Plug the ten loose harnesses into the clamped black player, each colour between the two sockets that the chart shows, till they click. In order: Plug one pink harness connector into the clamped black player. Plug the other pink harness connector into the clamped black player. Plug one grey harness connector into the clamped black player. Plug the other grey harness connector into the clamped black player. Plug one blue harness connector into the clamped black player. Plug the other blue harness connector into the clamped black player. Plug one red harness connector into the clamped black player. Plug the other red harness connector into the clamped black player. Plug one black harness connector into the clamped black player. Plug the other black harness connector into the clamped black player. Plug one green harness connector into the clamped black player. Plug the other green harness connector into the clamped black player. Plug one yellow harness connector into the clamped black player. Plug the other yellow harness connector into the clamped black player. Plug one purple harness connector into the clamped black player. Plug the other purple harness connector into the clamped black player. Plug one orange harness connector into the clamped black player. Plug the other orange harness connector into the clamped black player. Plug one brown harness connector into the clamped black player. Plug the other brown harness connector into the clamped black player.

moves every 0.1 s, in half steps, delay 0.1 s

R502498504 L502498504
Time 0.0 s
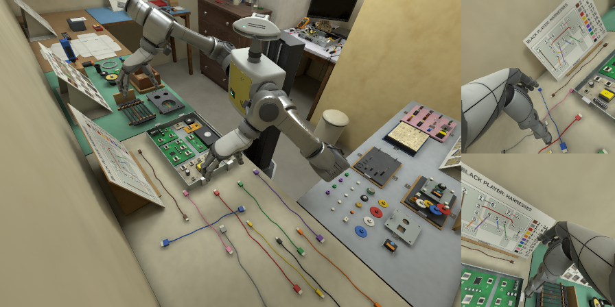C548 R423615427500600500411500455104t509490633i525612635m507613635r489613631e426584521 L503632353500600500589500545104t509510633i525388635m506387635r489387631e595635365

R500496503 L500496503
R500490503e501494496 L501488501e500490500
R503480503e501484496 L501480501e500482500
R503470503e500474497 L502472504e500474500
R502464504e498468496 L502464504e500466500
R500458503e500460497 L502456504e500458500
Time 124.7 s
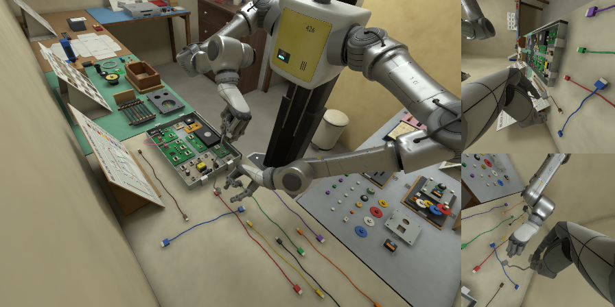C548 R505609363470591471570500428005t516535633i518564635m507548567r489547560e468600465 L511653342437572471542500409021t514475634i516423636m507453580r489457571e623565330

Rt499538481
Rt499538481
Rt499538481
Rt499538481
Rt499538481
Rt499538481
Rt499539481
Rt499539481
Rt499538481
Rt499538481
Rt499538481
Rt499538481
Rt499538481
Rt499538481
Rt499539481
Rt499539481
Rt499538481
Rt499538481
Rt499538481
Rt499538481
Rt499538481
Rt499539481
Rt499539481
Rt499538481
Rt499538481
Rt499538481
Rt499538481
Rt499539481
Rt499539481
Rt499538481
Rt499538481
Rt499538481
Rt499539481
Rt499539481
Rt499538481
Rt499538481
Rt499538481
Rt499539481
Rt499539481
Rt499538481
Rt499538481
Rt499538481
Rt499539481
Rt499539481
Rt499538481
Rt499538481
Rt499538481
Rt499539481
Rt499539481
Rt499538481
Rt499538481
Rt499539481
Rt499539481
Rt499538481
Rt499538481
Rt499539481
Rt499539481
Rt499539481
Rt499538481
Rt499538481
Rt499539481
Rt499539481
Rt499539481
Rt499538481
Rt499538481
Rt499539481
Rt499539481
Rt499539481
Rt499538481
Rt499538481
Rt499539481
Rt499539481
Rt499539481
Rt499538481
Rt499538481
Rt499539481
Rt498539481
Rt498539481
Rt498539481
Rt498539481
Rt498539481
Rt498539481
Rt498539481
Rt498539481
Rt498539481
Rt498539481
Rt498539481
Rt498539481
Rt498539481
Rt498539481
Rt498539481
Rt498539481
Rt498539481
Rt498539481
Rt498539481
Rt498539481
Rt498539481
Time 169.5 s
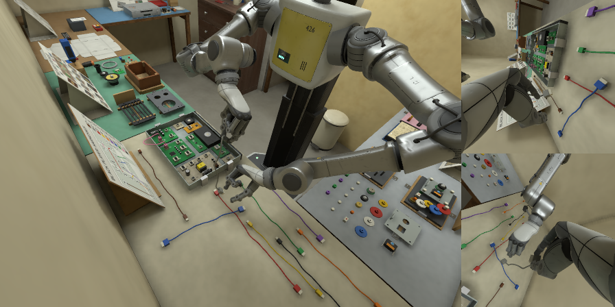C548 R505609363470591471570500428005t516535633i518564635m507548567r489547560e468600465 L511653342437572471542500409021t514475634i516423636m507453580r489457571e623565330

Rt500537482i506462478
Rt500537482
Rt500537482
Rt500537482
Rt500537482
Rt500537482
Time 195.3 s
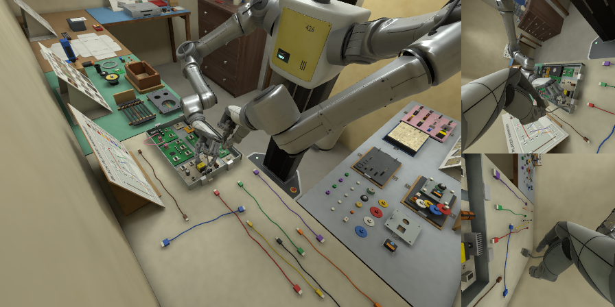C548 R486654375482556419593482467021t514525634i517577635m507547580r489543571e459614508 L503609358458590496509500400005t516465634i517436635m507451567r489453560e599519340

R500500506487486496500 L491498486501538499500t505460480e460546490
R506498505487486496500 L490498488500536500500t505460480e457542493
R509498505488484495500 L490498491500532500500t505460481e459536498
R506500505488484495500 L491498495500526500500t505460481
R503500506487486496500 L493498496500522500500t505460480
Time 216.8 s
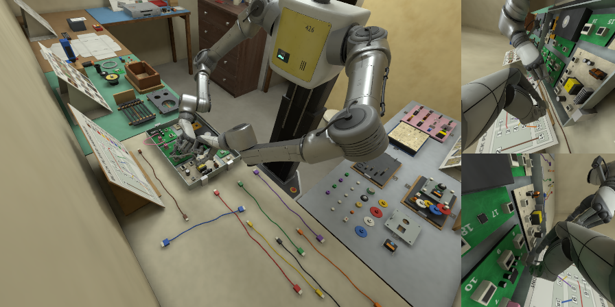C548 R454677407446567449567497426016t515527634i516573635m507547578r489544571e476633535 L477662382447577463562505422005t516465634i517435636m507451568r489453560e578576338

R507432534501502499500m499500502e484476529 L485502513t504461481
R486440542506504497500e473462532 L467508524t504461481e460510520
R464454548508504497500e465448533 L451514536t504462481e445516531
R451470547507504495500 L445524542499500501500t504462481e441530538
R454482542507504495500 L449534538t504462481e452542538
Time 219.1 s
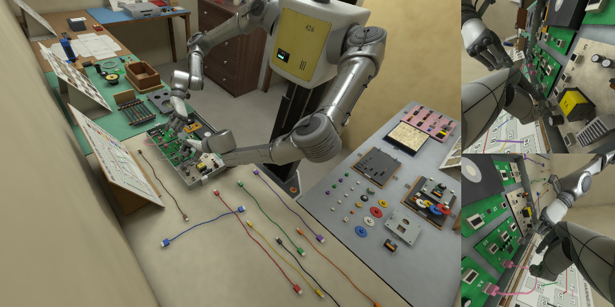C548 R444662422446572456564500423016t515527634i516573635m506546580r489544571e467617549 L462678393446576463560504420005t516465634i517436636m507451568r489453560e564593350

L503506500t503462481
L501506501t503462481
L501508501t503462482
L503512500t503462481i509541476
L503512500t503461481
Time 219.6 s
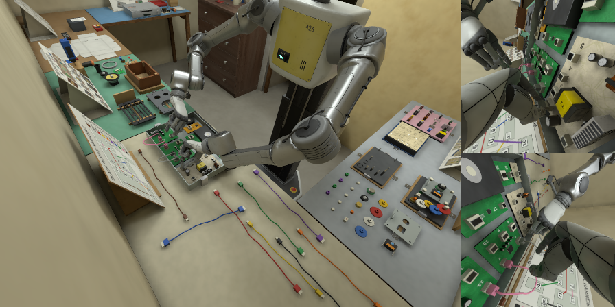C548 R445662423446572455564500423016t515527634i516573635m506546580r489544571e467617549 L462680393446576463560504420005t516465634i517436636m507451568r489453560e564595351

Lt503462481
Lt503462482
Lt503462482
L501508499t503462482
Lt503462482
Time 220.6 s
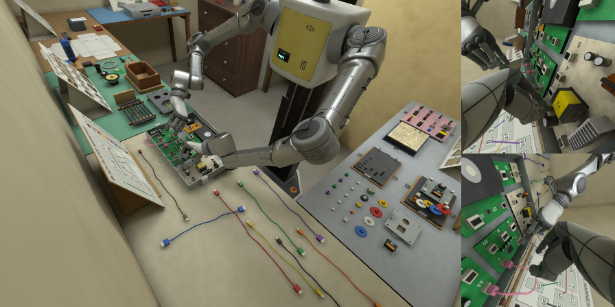C548 R445662422446572455564500423016t515527634i516573635m506546580r489544571e466617549 L461682393446576463560504420005t516465634i517436635m507451568r489453560e565597351

L501512499t503462481
L503512500t503462481
Lt503462481
Lt503461481
Lt503461482
Lt503462482
L503508500t503462482
L503502500t503462482
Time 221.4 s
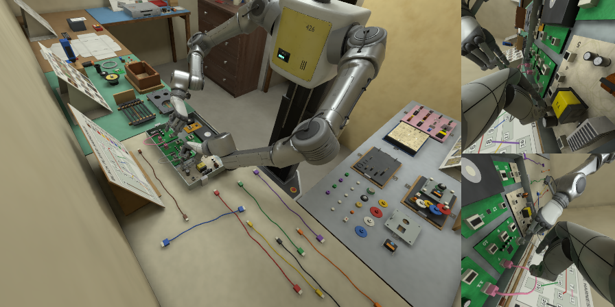C548 R445662422446572455564500423016t515527634i516573635m506546580r489544571e466617549 L462682393446575463560504420005t516465634i517436635m507451568r489453560e565598351

L501498499t501476491i505527488
Lt500496499i501505499
Lt500501500i500499500
hold
Li500500499
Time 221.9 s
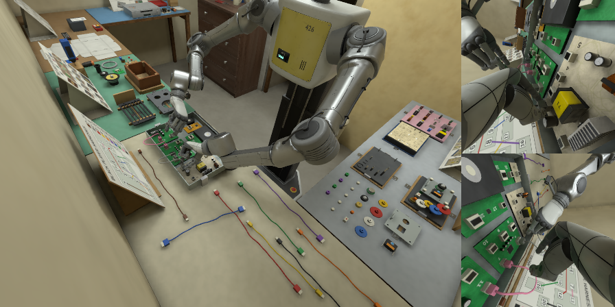C548 R444662422446572455564500423016t515527634i516573635m506546580r489544571e466617549 L462682393446576463560504420008t516467634i517433636m507451568r489453560e565597351

Lt500501500i500500499
Lt499504500i499497500
Lt499508500i499493500m500499503r500502504
Lt498509500m500502507r500503507
Lt498509501i500497500m500501505r500502508
L506496500t498509501m499501507r500501506
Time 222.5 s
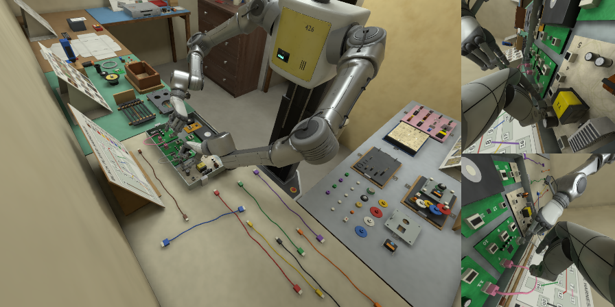C548 R444662422446572455564500423016t515527634i516573635m506546580r489544571e466617549 L461682393446576463560504420012t516468633i516427635m507452571r489455564e564597351

L513488504t498510502m499500506r500501504
L520476508
L526458516r500500502e495454485
L531444520t499506501m500500501r500500501e491440483
L528440523t501498500e491438486
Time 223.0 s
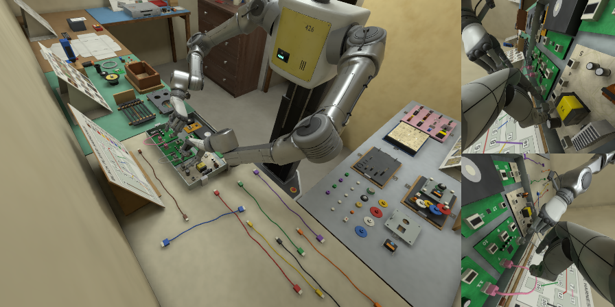C548 R445662422446572455564500423016t515527634i516573635m506546580r489544571e466617549 L465675395446576463560504420022t514478635i516426636m506453579r489457571e564588348

L522450517t501494500e492450490
L512472508t501494499e496474496
L506492503e497494500
Le499500501
hold
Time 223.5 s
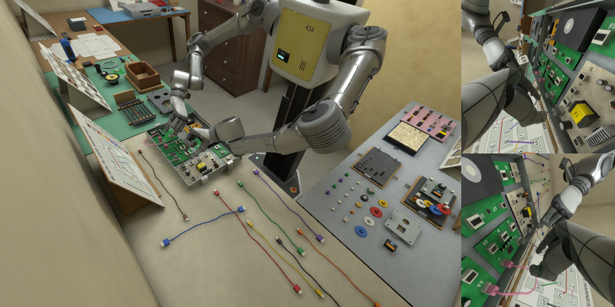C548 R444662422446572455564500423016t515527634i516573635m506546580r489544571e466617549 L468667398446576463560504420016t515472634i516426636m507453580r489457571e563581347

Le507514498
Le524540495
Le538560494
Le544568497
L503498500e545572501
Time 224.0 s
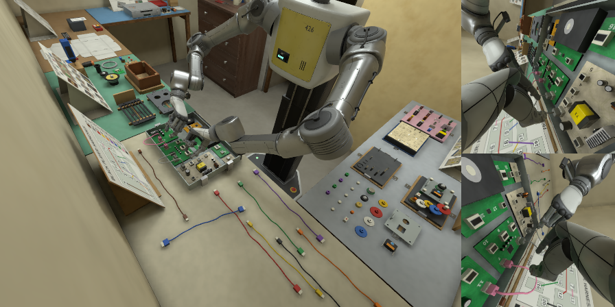C548 R444662422446572455564500423016t515527634i516573635m506546580r489544571e466617549 L468667398446576463560504420016t515472634i516426636m507453580r489457571e567587346

Le543574507
Le544576511
Le540576518
Le538576524
Le537576528
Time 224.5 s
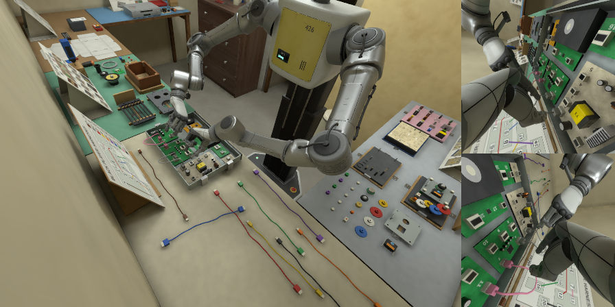C548 R444662422446572455564500423016t515527634i516573635m506546580r489544571e466617549 L468667398446576464560504420016t515472634i516426636m507453580r489457571e578605348

Le525552523
L503498500
hold
hold
hold
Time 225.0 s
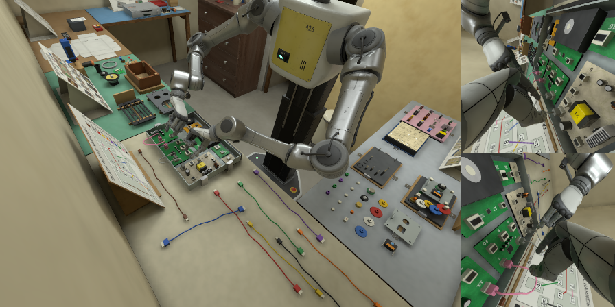C548 R444662422446572455564500423016t515527634i516573635m506546580r489544571e466617549 L469667398446576463560504420016t515472634i516426636m507453580r489457571e584616352

Rt499497500i500503500 L512482487504502493500t500501500i500499500
L523462472508504485500
L533446457512506478500
L543442447514508472500
L548450438517508470500
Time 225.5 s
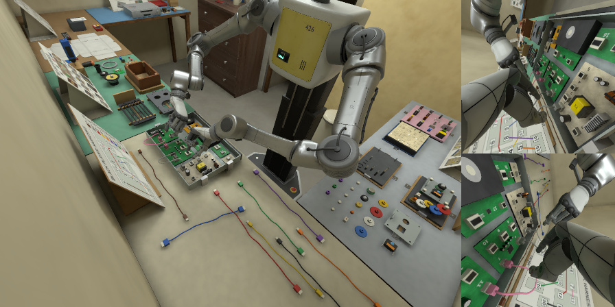C548 R444662422446572455564500423020t514525634i516576635m506547580r489544571e466617549 L473661393452582468558502419017t515473634i517425636m507453580r489457571e583603344

R504496501 L552464434518508468500
R507482498500498500500 L550484437516506471500
R511466497501496499500 L546500441513504474500
R515456492501494499500e484482496 L545508439512504475500e473398505
R528446485501490499500e474468484 L549512431510504474500e501462499
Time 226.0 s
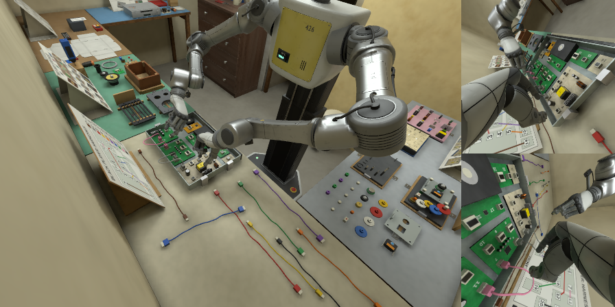C548 R446657422447572455565500424020t514525634i516576635m506547580r489544571e464615548 L487656376474595484552500415018t515473634i517425636m507453580r489457571e582560335

R543438477501486499500 L559516429513506471500e528522490
R562440465503484500500 L566520425517508470500e531548490
R579454455503482500500 L567522421517508470500
R587468449503482497500 L563524422517508467500
R586476451501482496500 L559524424517508467500
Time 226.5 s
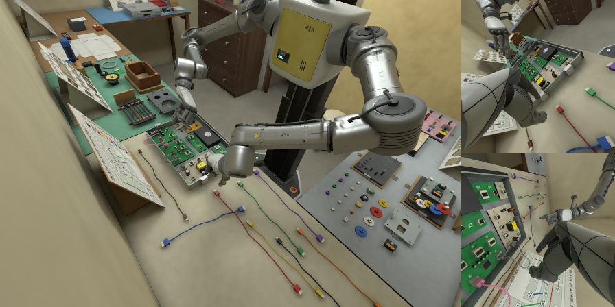C548 R461644413454573449575501434020t514525634i516576635m506547580r489544571e459610539 L503662357497600498547499412018t515473634i517425636m507453580r489457571e589569333

R577484460503484497500 L552528431517508467500e468544514
R561488469501488499500 L546532441516508468500e451546521
R535492483 L535534456513508471500e442546528
R513496495499496499500 L526536469510506474500
L515532481506504481500
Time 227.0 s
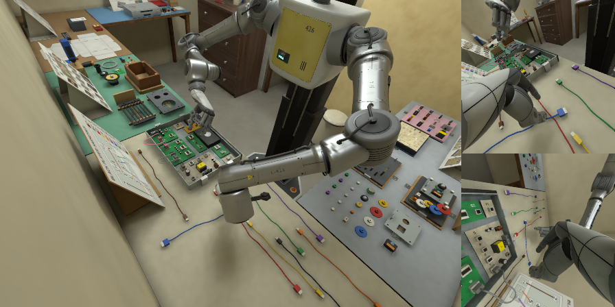C548 R476641404460575446581501441020t514525634i516576635m506547580r489544571e458612529 L515669343522597511541501409018t515473634i517425636m507453580r489457571e583578336

L511528491502502489500
R503498503 L507516498
hold
hold
R501498501
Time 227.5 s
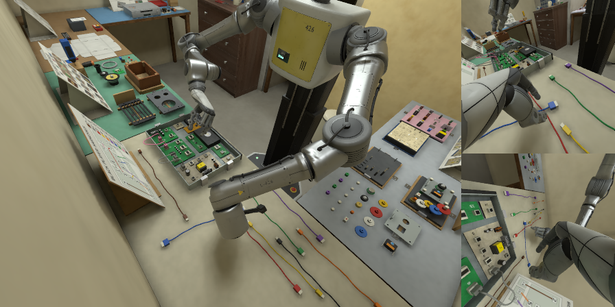C548 R476641404461574445582500442020t514525634i516576635m506547580r489544571e458612529 L518675340531594514539500408018t515473634i517425636m507453580r489457571e576584340

hold
hold
L508510510
L515522519
L520532526
L520534526i500501500
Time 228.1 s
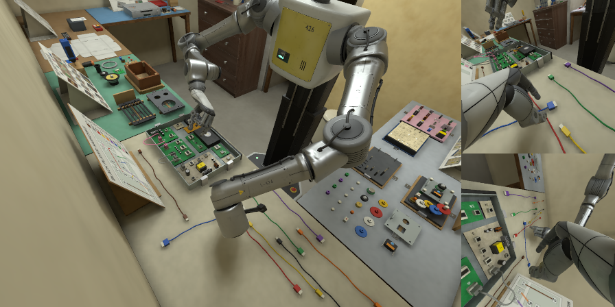C548 R476641404461574445582500442020t514525634i516576635m506547580r489544571e458612529 L519678342531594513539500408018t515473634i517425636m507453580r489457571e577585340

L516534520
L511528515
L508524510e486516509
L504518504
L501512501
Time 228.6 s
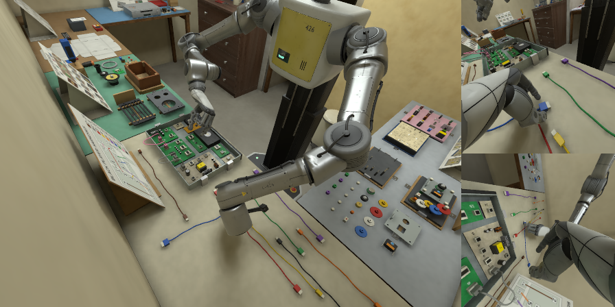C548 R476641404461574445582500442020t514525634i516576635m506547580r489544571e458612529 L522687346531594513539500408017t515473634i517426636m507453580r489457571e579590341

L503508503
L503504503
hold
Lt500499501i499502500
Lt501496501i500506500
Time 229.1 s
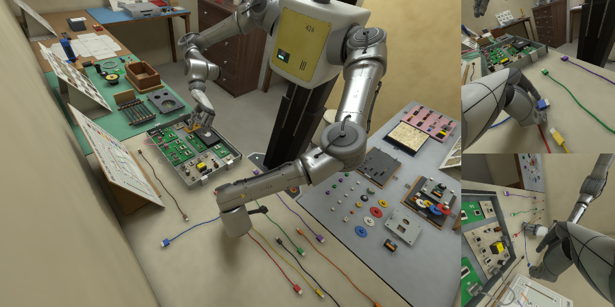C548 R476641404461574445582500442020t514525634i516576635m506547580r489544571e458612529 L522689346531594513539500408017t515473634i517426636m507453580r489457571e578591341

hold
Lt501494500i500506500
Lt501492500i500506500
Lt501492499i500506500
Lt502492499i501507500
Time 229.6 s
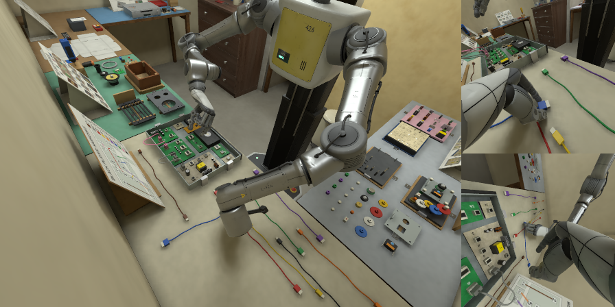C548 R476641404461574445582500442020t514525634i516576635m506547580r489544571e458612529 L522688346531594513539499408009t515469635i517434636m507453580r489457571e578591341

L502502504t501488497i501509497
Lt503473490i505524489m500500497r500500497
Lt505459481i508536479
Lt506457479i505539477m500500496r500500497
Lt505459480i501539477m500500497r500500497
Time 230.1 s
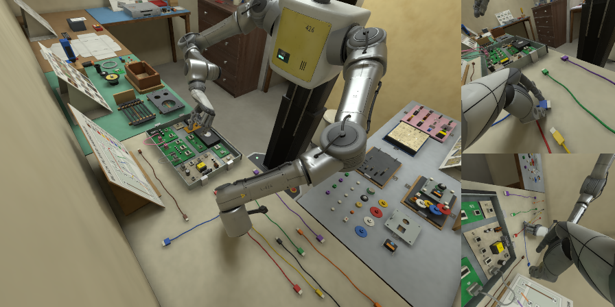C548 R476641404461574445582500442020t514525634i516576635m506547580r489544571e458612529 L522689346531594513539500408004t516465635i521437636m507453577r489457569e578591342

Lt506459479m500500497r500500497
Lt506459479i508539478m500500497r500500497
Lt506459480m500500497r500499497
L504498504t506459480m500500497r500499497
L509486508501498499500t506459480m500500497r500499497
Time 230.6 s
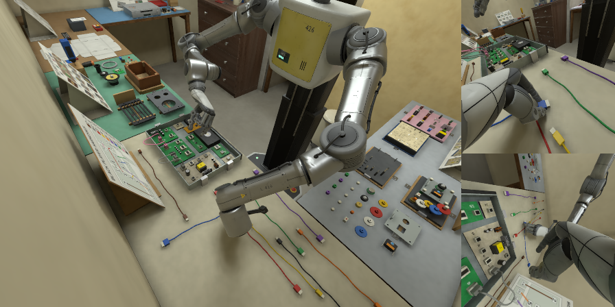C548 R476641404461574445582500442020t514525634i516576635m506547580r489544571e458612529 L522689346531594513539500408005t516465634i517436636m507453572r489456564e578591342

L518474516501496499500t506462482i508537480m500500497
L532472527500494500500t504469487i506530486m500500497r500499498
L550478540501492501500t503477492i504522491m500499497r500499498
L562488551501488501500t503478492r500499499e565470473
L563496555500486500500t504473490i505526489m500499499r500498499e563472479
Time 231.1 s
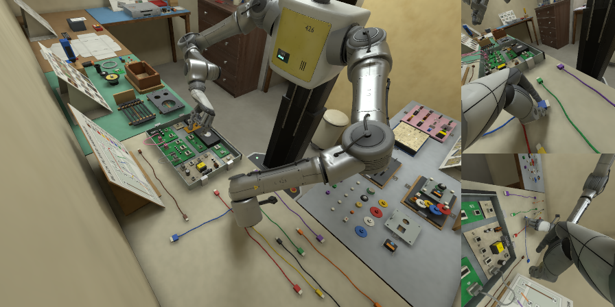C548 R476641404461574445582500442020t514525634i516576635m506547580r489544571e458612529 L532684354530594515545500411006t516466634i517436636m507452567r489454560e592583335

L556504548500488500500t504469488i506530486r500499500e549484485
L543510536501492501500t505465485i507533483
L524514522t505462482i507536480
L512516511t505463483i507535481
L506516505t504470488i505528487r500499499
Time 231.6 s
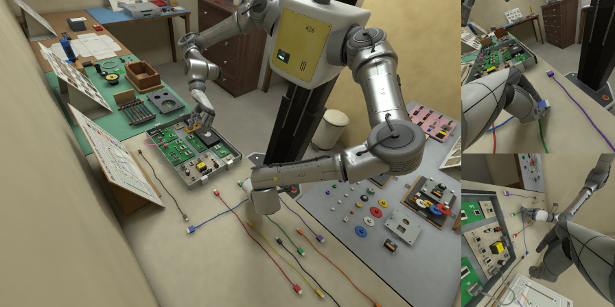C548 R476641404461574445582500442020t514525634i516576635m506547580r489544571e458612529 L541686362529594517551500414006t516466634i517436635m507451567r489453560e600581332

L501512501t502481494i502519493m500500499
L500506503t501493498i501507498m500500499r500501500
Lt500500499i501500500m500500501r500501501
L501500501t500501500i501500500m500500501
Li500500499
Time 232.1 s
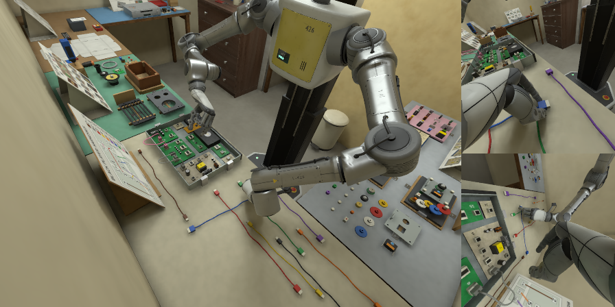C548 R476641404461574445582500442020t514525634i516576635m506547580r489544571e458612529 L541689363529594517551500414008t516467634i518434636m507451567r489454560e600583333

Lt500501500i500500499
Lt499503500i499498499
Lt499507500i499494500m500501503r500501503
Lt499509500i499491500m500503505r500501506
Lt498509500i499494500m500501508r500501506
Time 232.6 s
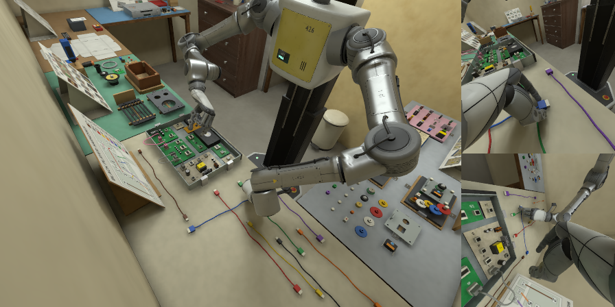C548 R476641404461574445582500442020t514525634i516576635m506547580r489544571e458612529 L541689363529594517551500414013t515470634i517429635m507452569r489454562e600583333

Li500498500m500500505r500501506
Lm500500503r500501505
L501498501501500499500i500501500m500500502r500501504
L499492499504500493500m500500502r500501502
L496486496508500485500t500501501m500500502
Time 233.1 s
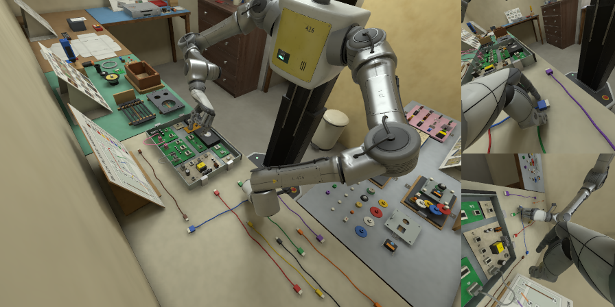C548 R476641404461574445582500442020t514525634i516576635m506547580r489544571e458612529 L541689362530594518551500414021t514477634i516425635m507454576r489456571e600583333

L487482491513500477500t501497501m500500502
L481482485516500471500t501496500m500500502
L478484483518500468500m500500502e422532532
L478488480518500468500m500499502e414538541
L481492482516500471500t500499500
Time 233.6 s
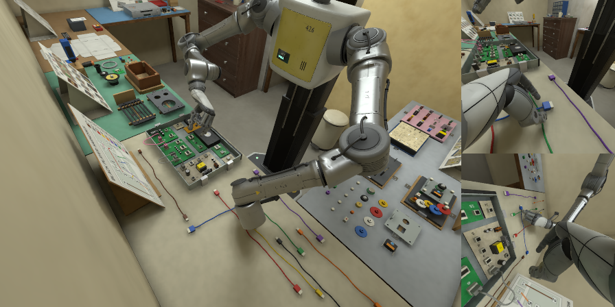C548 R476641404461574445582500442020t514525634i516576635m506547580r489544571e458612529 L538684359550581530551501414018t515474634i516425635m507454579r489456571e588588337

L487494488513500477500
L496496496506500487500
hold
hold
L501498501
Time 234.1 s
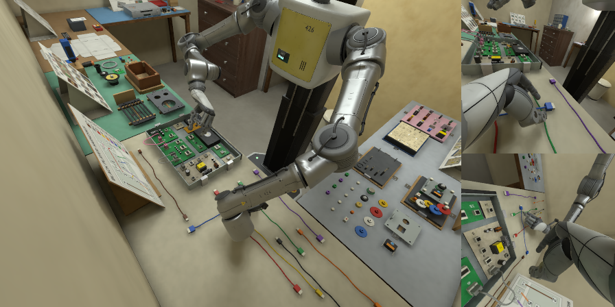C548 R476641404461574445582500442020t514525634i516576635m506547580r489544571e458612529 L535683357560571536551500414018t515473634i516425635m507453580r489456571e576595344

hold
hold
L510500512500504500500
L518502522500508500500
L521506525500510500500
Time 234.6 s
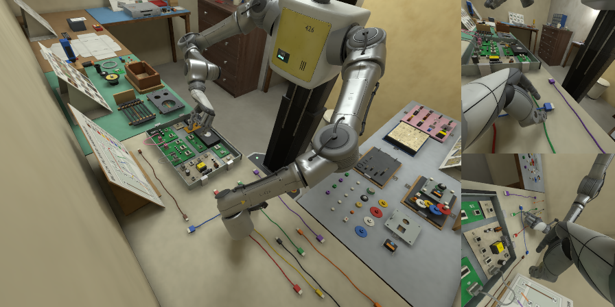C548 R476641404461574445582500442020t514525634i516576635m506547580r489544571e458612529 L536683358561571535550500413018t515473634i516425635m507453580r489456571e576595344

L519510523500508500500
L515512516500504500500
L509512511500502500500
L507514507
L506514505
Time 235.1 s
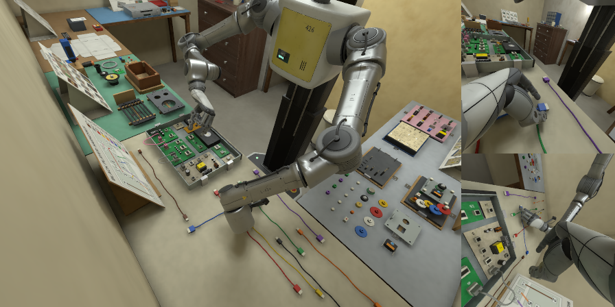C548 R476641404461574445582500442020t514525634i516576635m506547580r489544571e458612529 L540687362563571532545500411018t515473634i516425635m507453580r489456571e578596343

L503512503
L503508503
Le486502506
hold
hold
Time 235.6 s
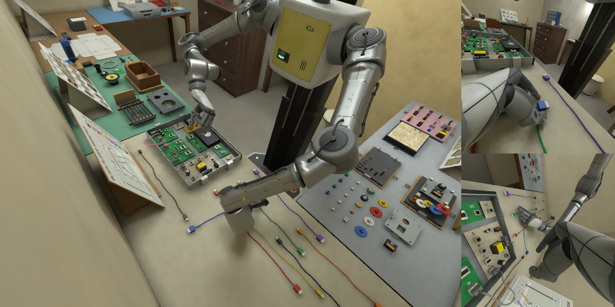C548 R476641404461574445582500442020t514525634i516576635m506547580r489544571e458612529 L540689362563571532545500411017t515473634i516425635m507453580r489456571e577597344

Lt500499500i500502500
Lt501496500i500505500
Li500505500
Lt501496500i500505500
L503502503t501495500i500505500
Lt501495500i500505500
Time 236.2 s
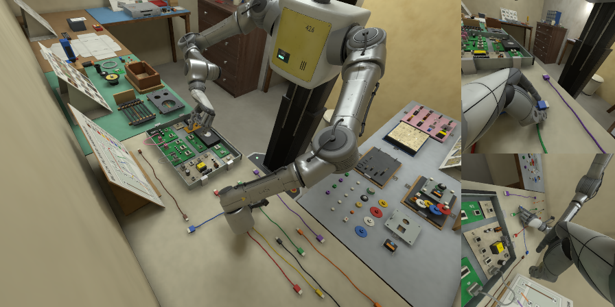C548 R476641404461574445582500442020t514525634i516576635m506547580r489544571e458612529 L540689362563571532545500411014t515471634i517431636m507453580r489456571e577597344

Lt501494500i501506500
Lt501494500i501506500
Lt500497499i500502499
Lt502482494i503516494m500500498r500500499
Lt504467487i506529486m500500496r500500497
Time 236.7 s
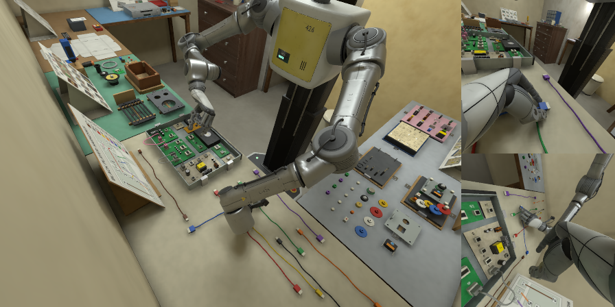C548 R476641404461574445582500442020t514525634i516576635m506547580r489544571e458612529 L540689362563571531545499411009t515469635i517436636m507453580r489456571e577597344

Lt506457479i508538478r500500497
Lt505459480m500500497r500500497
Lt505459481m500500497r500500497
Lt505460481m500500497r500500497
Lt505460481m500500497r500499497
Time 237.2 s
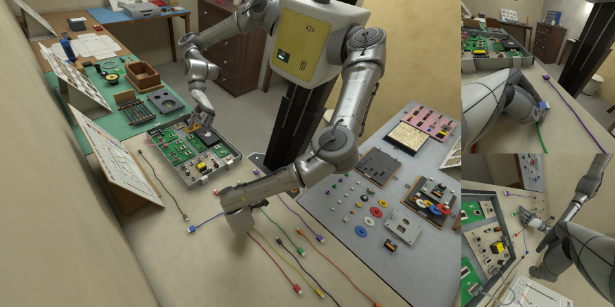C548 R476641404461574445582500442020t514525634i516576635m506547580r489544571e458612529 L541689362563571532545500411005t516466634i517437635m507452575r489456567e577597344

Lt505460481m500500497r500499497
L503496503t505460481m500500497r500499497
L501480501t505460481m500500497r500499497
L500456500497500503500t504463483i507536480m500500497
L497432497496498507500t503470488i506529486m500500497r500499498
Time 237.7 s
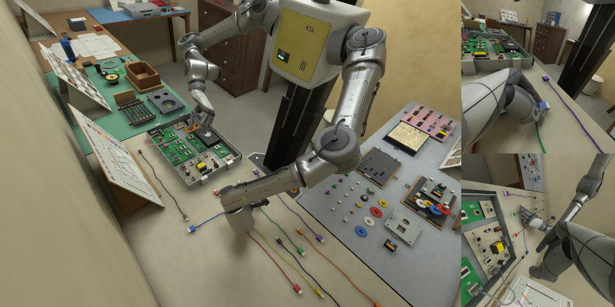C548 R476641404461574445582500442020t514525634i516576635m506547580r489544571e458612529 L540685362563571531545500411005t516466634i517437635m507452569r489455561e579594342

L495414493492496512500t502478493i504522491m500499497r500499498e534428463
L494400489488494516500t502477492i504523490r500499499e545408463
L489392485485492519500t503473490i504527488e552404467
L486388482484490523500t504469487i502531484m500500501e551406474
L482388481483490525500t504465485i504534482
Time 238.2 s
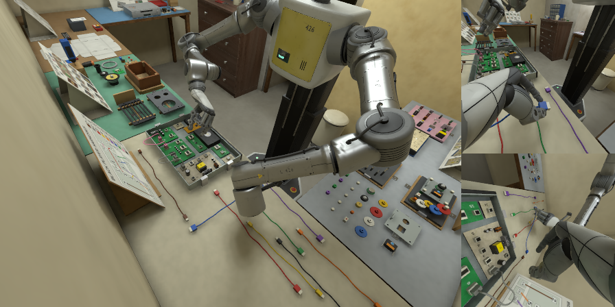C548 R476641404461574445582500442020t514525634i516576635m506547580r489544571e458612529 L538663359551582526549497413006t516467634i518437635m507451567r489453559e590574334

L484390480483490525500t504469487i506530485
L488396481481490523500t503476492i504524490m500500499
L495402487481490523500t502481494i503519493e561426499
L507410495483492525500t502477492i504523490
L522422506483492525500t502481494i503519492m499500501
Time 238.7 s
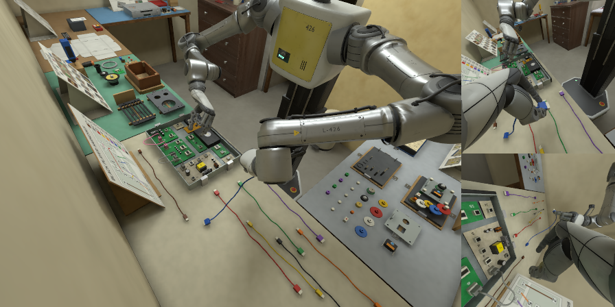C548 R476641404462574445582500442020t514525634i516576635m506547580r489544571e458612529 L534636353529595513558494419007t516467634i517437636m507451567r489453560e607551330

L532434513481490523500t502481494i502520492
L533448520483490522500t502481494m500500501
L527454524484492523500t503476492i504523490
L507458525484492523500t503480494i502519492
R500500500 L488462525483492522500t503480494e530474511
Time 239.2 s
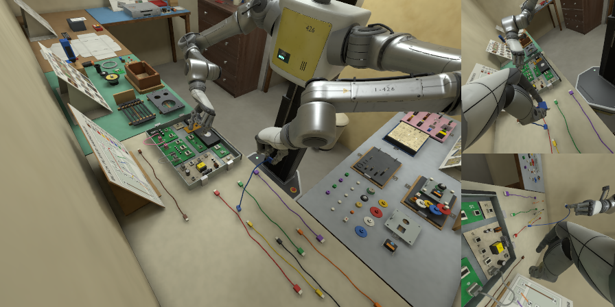C548 R476641404461574445582500442020t514525634i516576635m506547580r489544571e458612529 L539621357507600498565494425007t516467634i518437635m507451567r489453560e629539334

R504504487 L466464523483492522500t503478493i504521492
R509510473 L447466519483492522500t503479493i504519492
R514518456499500501500 L434470516484492523500t503478493i503521492
R517522443 L427470515484492523500t504474491i503525489
R521526430497500503500 L426468516483492522500t504470488i504529486r500500501
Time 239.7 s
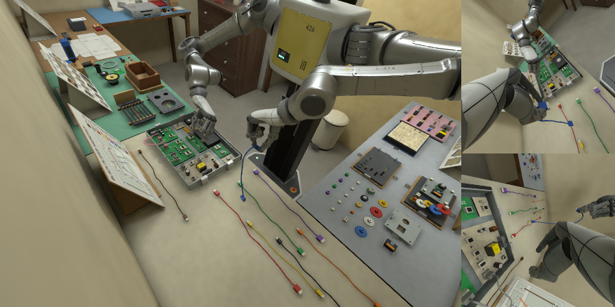C548 R478644397461574445582500442020t514525634i516576635m506547580r489544571e459614523 L526612361488598482572496431007t516467634i517437635m507451568r489453560e631534335

R525528422 L429470516483494522500t505467486i507532483
R525526425497500503500 L436474514487494520500t505463484i507536481
R521522435 L445478512489494517500t506460481i509539478
R518518451496500502500 L458486510492496512500t506460481i508538478
R513512465 L469492507493498507500t506460481e470508497
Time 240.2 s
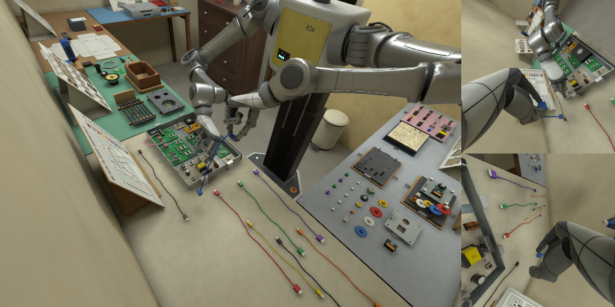C548 R484651377460573444582501442020t514525634i516576635m506547580r489544571e465621504 L508605363475592470576500435006t516466634i517437635m507451568r489453560e621537333

R506506484 L482496505t505463483i507536480
Lt504471489i506529486m500500499r500499499
R500496503 Lt503479493i504522491m500499498r500499498
Lt503481494i503519492m500499499r500500499
Lt503481494
